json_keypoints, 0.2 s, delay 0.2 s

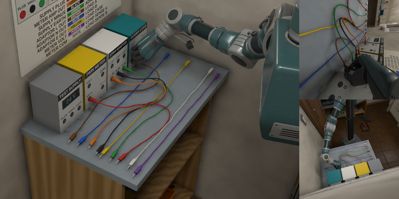R 514 -561 51, 64 -29 -71, 21 96 -20, 0, tips 20 42 122, 16 61 125, 7 45 63, -10 43 56, -22 41 51. Base. Camera 215 922 1104, 12 -76 -63, -98 -21 6
{"arm": {"points": [437.3, -526.8, 136.8, 512.1, -571.0, 53.4, 516.3, -551.9, 49.4], "thumb": [19.6, 42.2, 122.3], "index": [15.7, 61.1, 125.0], "middle": [6.7, 45.4, 63.3], "ring": [-10.0, 43.3, 56.3], "little": [-21.9, 41.5, 51.0]}, "base": [0.0, 0.0, 0.000]}

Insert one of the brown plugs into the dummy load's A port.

{"arm": {"points": [450.2, -532.6, 139.8, 525.7, -577.8, 57.6, 530.1, -558.7, 53.6], "thumb": [18.8, 67.5, 109.3], "index": [21.3, 32.1, 111.7], "middle": [6.7, 45.4, 62.3], "ring": [-10.0, 43.2, 55.3], "little": [-21.4, 41.5, 51.0]}, "base": [0.2, -0.1, 0.000]}
